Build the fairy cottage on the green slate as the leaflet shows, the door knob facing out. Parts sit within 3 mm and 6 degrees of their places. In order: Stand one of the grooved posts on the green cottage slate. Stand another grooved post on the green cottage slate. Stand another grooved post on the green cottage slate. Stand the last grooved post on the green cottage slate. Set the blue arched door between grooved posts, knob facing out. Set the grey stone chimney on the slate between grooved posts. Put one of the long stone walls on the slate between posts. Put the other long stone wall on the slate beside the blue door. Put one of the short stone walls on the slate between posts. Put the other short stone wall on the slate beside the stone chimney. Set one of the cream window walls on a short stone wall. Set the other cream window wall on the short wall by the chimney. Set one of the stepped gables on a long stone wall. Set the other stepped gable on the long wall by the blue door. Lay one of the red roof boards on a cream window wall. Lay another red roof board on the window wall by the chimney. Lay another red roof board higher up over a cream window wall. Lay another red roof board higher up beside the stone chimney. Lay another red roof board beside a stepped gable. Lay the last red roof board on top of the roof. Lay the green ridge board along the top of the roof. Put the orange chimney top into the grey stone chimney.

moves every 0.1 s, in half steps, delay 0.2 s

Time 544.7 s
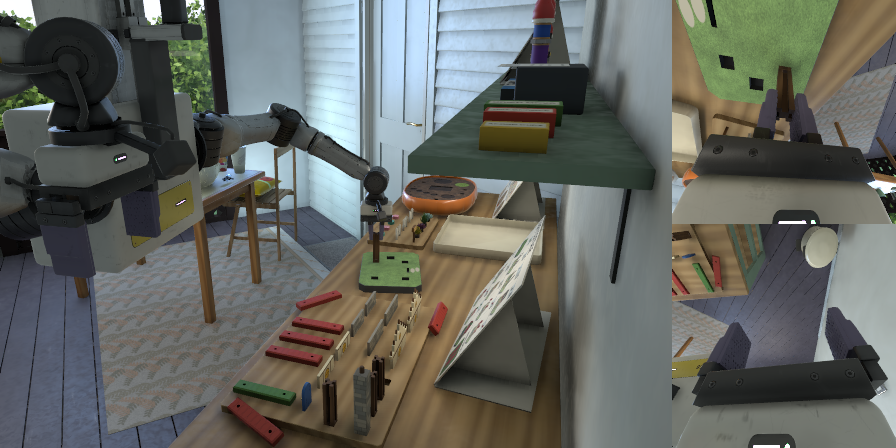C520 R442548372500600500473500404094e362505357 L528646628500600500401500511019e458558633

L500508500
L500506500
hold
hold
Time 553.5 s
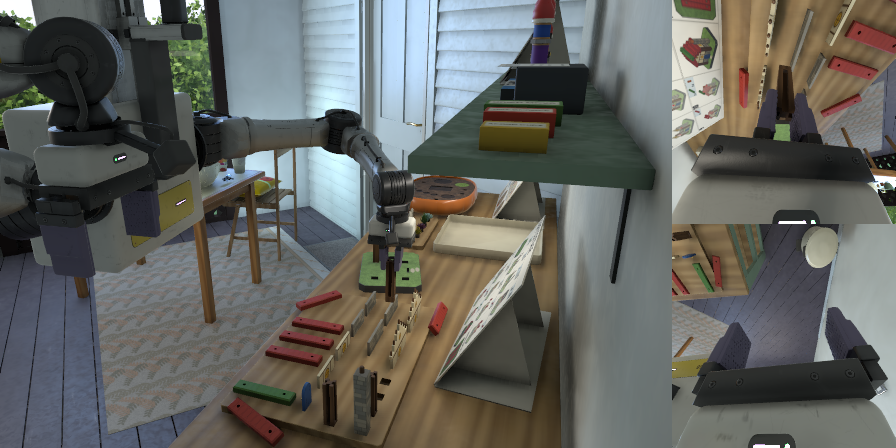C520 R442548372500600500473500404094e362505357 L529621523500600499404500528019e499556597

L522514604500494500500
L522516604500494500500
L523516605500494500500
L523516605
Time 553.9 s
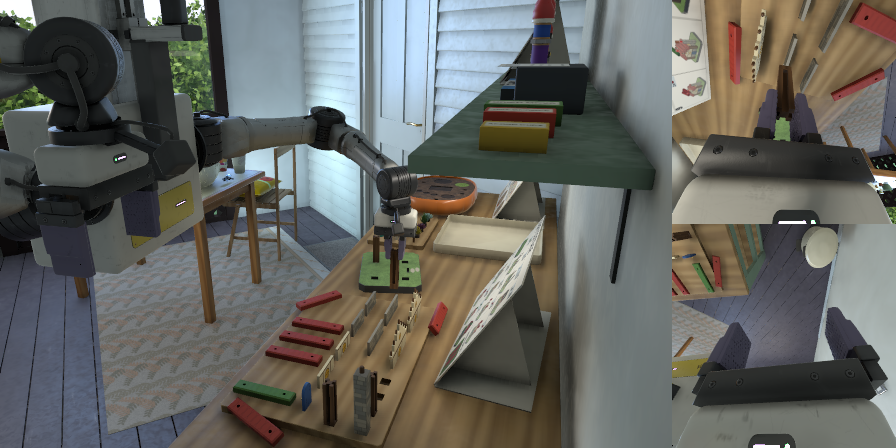C520 R442548372500600500473500404094e362506357 L534624547500600500403500524019e488557611

L523514605502496499500e458494538
L521516606502494499500e460492534
L523516605500494500500
L523516605500494500500
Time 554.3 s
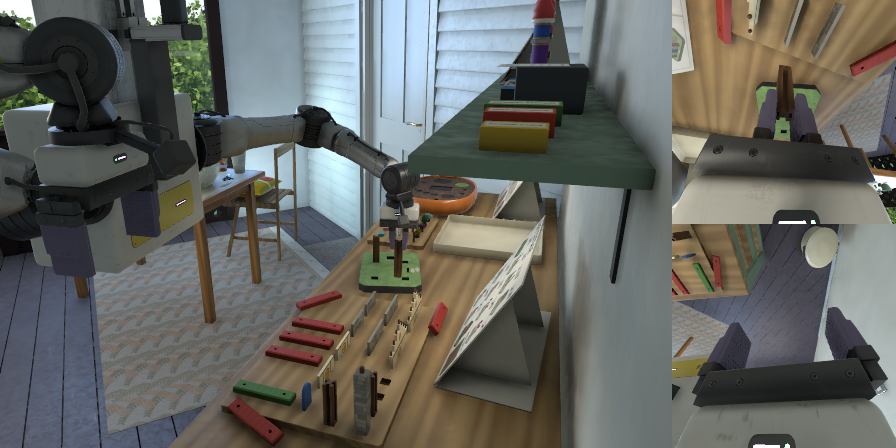C520 R442548372500600500473500404094e362505357 L539629573500600500402500520019e479556620

L522514604500494500500
L520514605
L521516606502496499500
L523516605502494499500
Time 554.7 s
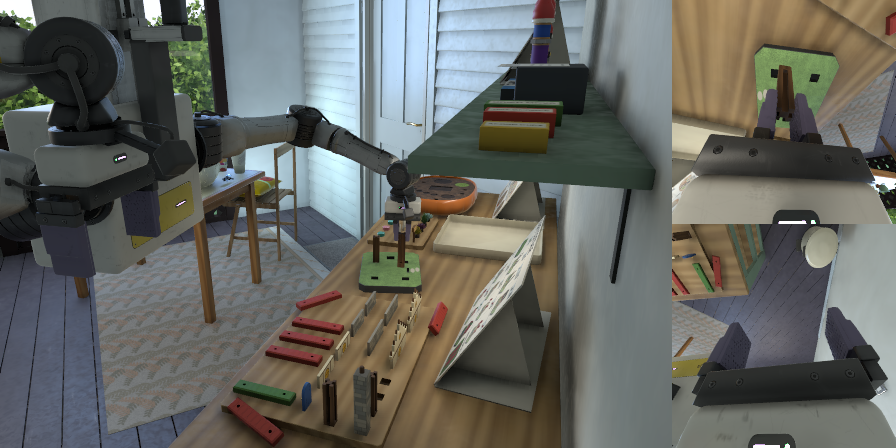C520 R442548372500600500473500404094e362506357 L544631593499600499401499517019e473557624

L522514604500494500500
L521516599500494500500e504502495
L518524584502496499500e517506489
L515530562
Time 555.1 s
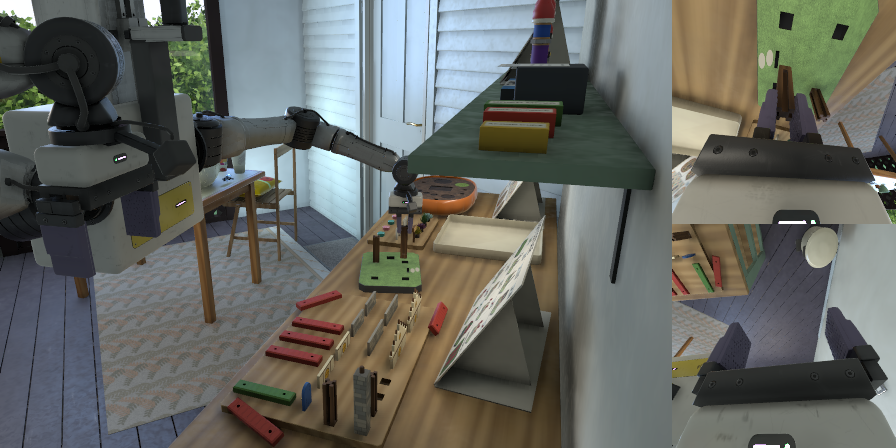C520 R442548372500600500473500404094e362505357 L548635616499600499401499512019e473559624

L508530533502498499500
L503526512
L501518502
L500510500
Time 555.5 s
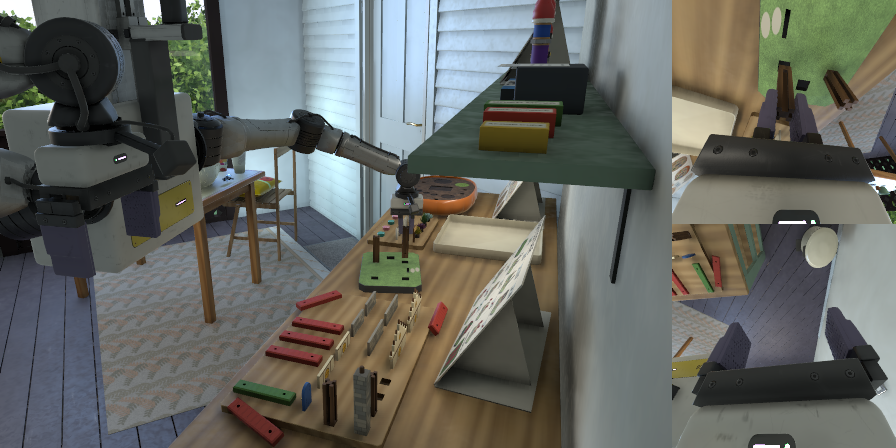C520 R442548372500600500473500404094e362505357 L550641625500600500401500511019e476561622

hold
hold
hold
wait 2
L500502500
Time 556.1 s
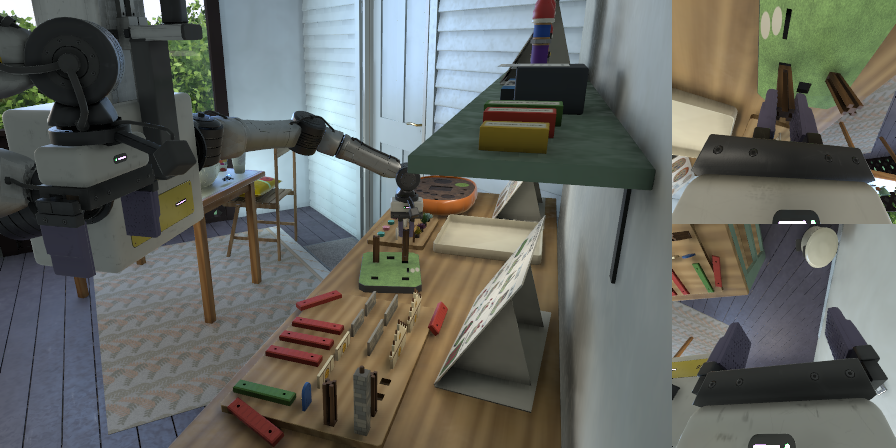C520 R442548372500600500473500404094e362505357 L550642625500600500401500511019e476562621

L500506500
L502508499
L501510497
L499512498
L500512500
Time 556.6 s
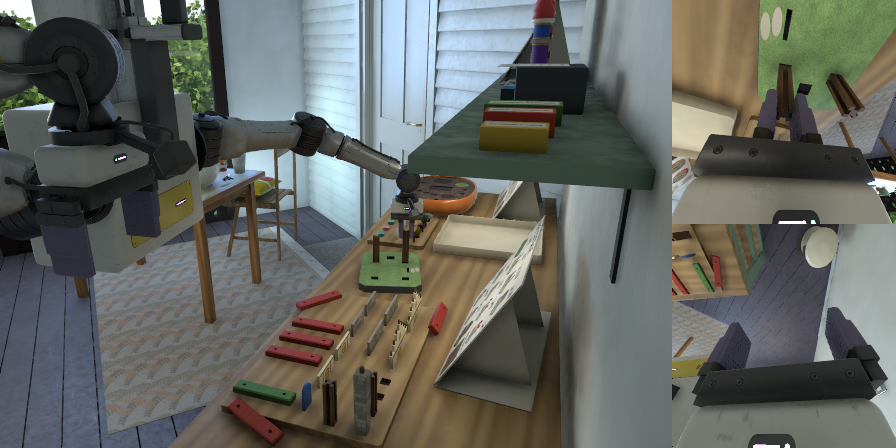C520 R442548372500600500473500404094e362505357 L550644625500600500401500511019e477563621

L500512500
L500510500
L500510500
L500510500
